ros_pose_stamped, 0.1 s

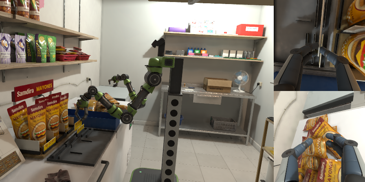R 588 -525 1104, 49 -60 -63, -87 -26 -43, 34, tips 0 -26 146, 12 25 146, -12 25 146. L 591 442 966, -5 33 -94, 100 2 -5, 0, tips 0 7 145, 12 -8 146, -12 -8 146. Base. Camera 14 1954 1477, 11 -98 -17, -99 -12 6
right_pose: {position: {x: 0.5881, y: -0.5247, z: 1.1035}, orientation: {x: 0.669, y: -0.606, z: 0.425, w: 0.067}}
right_gripper: {position: 0.0345}
right_thumb: {thumb_x: 0.0000, thumb_y: -0.0263, thumb_z: 0.1457}
right_index: {index_x: 0.0115, index_y: 0.0251, index_z: 0.1462}
right_middle: {middle_x: -0.0115, middle_y: 0.0254, middle_z: 0.1464}
left_pose: {position: {x: 0.5915, y: 0.4420, z: 0.9664}, orientation: {x: -0.694, y: -0.700, z: -0.103, w: 0.137}}
left_gripper: {position: 0.0000}
left_thumb: {thumb_x: 0.0000, thumb_y: 0.0070, thumb_z: 0.1445}
left_index: {index_x: 0.0115, index_y: -0.0082, index_z: 0.1461}
left_middle: {middle_x: -0.0115, middle_y: -0.0079, middle_z: 0.1459}
base: {forward: 0.0000, left: 0.0000, turn_left: 0.000}

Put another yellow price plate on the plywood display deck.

right_pose: {position: {x: 0.5879, y: -0.5246, z: 1.1037}, orientation: {x: 0.669, y: -0.606, z: 0.425, w: 0.067}}
right_gripper: {position: 0.0343}
right_thumb: {thumb_x: 0.0000, thumb_y: -0.0271, thumb_z: 0.1450}
right_index: {index_x: 0.0115, index_y: 0.0249, index_z: 0.1462}
right_middle: {middle_x: -0.0115, middle_y: 0.0258, middle_z: 0.1463}
left_pose: {position: {x: 0.6153, y: 0.5045, z: 0.9657}, orientation: {x: -0.690, y: -0.699, z: -0.102, w: 0.155}}
left_thumb: {thumb_x: 0.0000, thumb_y: -0.0130, thumb_z: 0.1335}
left_index: {index_x: 0.0115, index_y: 0.0077, index_z: 0.1377}
left_middle: {middle_x: -0.0115, middle_y: 0.0077, middle_z: 0.1384}
base: {forward: 0.0000, left: -0.0001, turn_left: 0.000}
